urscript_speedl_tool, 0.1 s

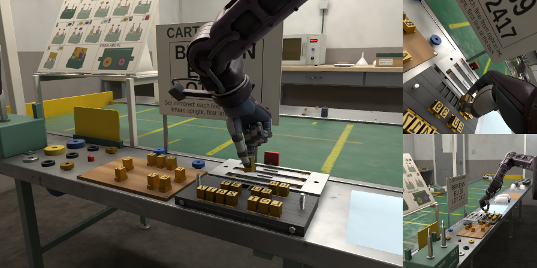R 80 178 533, 15 96 -22, 50 11 86, 5, tips 13 26 104, 13 50 105, 6 37 55, -8 34 50, -18 33 45. Base. Camera 242, 0 24 97, 100 1 0

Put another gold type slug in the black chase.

speedl(in_tool([-0.044, 0.011, 0.038, 0.04, -0.05, -0.01]), a=5)
rq_move(255)
set_thumb([0.000, 0.000, 0.000])
set_index([0.000, 0.000, 0.000])
set_middle([0.000, 0.000, 0.000])
set_ring([0.000, 0.000, 0.000])
set_little([0.000, 0.000, 0.000])
set_base([0.000, 0.000, 0.00])
